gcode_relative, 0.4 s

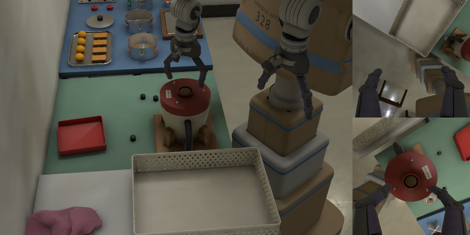R 332 -144 232, 0 0 -100, 44 -90 0, 86, tips 0 -52 146, 0 51 147. L 332 223 381, 0 0 -100, 0 -100 0, 126, tips 0 75 146, 0 -74 147. Base. Camera 1102 774 1103, -47 -59 -65, -78 63 0

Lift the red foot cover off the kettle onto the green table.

T1 G91 G1 X-0.3 Y0.1 Z-17.2 A0.0 B0.0 C0.0 S63.3
T1 M100 (thumb) 0.0 11.2 0.0
T1 M100 (index) 0.0 -12.4 0.0
